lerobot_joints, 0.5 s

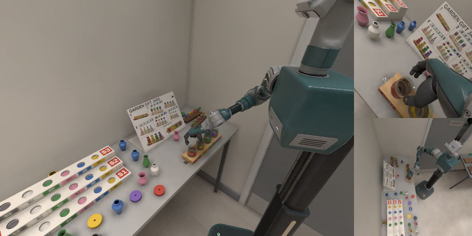R joints -11 57 -29 123 5 -59 67, 386 -241 112, 2 2 -100, 98 -18 1, 53, tips 15 12 125, 24 81 126, 7 81 125, -10 41 63, -22 40 56. Torso joints 912. Base. Camera 349 553 780, 15 -84 -53, -98 -19 3
{"j1.pos": -11.0, "j2.pos": 56.5, "j3.pos": -28.6, "j4.pos": 123.1, "j5.pos": 5.3, "j6.pos": -59.4, "j7.pos": 66.8, "grip.pos": 56, "thumb_x.pos": 14.6, "thumb_y.pos": 12.4, "thumb_z.pos": 124.5, "index_x.pos": 24.0, "index_y.pos": 80.7, "index_z.pos": 125.8, "middle_x.pos": 6.7, "middle_y.pos": 80.7, "middle_z.pos": 125.2, "ring_x.pos": -10.1, "ring_y.pos": 41.2, "ring_z.pos": 63.2, "little_x.pos": -21.5, "little_y.pos": 39.6, "little_z.pos": 56.5, "t1.pos": 911.9, "forward.pos": 0.0, "left.pos": 0.0, "turn_left.pos": 0.0}

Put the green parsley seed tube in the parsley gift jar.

{"j1.pos": -11.3, "j2.pos": 58.1, "j3.pos": -27.5, "j4.pos": 124.6, "j5.pos": 6.9, "j6.pos": -60.0, "j7.pos": 66.9, "grip.pos": 54, "thumb_x.pos": 14.6, "thumb_y.pos": 13.9, "thumb_z.pos": 124.5, "index_x.pos": 24.0, "index_y.pos": 79.3, "index_z.pos": 125.8, "middle_x.pos": 6.7, "middle_y.pos": 79.3, "middle_z.pos": 125.2, "ring_x.pos": -10.1, "ring_y.pos": 40.7, "ring_z.pos": 65.3, "little_x.pos": -20.8, "little_y.pos": 39.4, "little_z.pos": 59.3, "t1.pos": 911.9, "forward.pos": 0.2, "left.pos": 0.0, "turn_left.pos": 0.0}
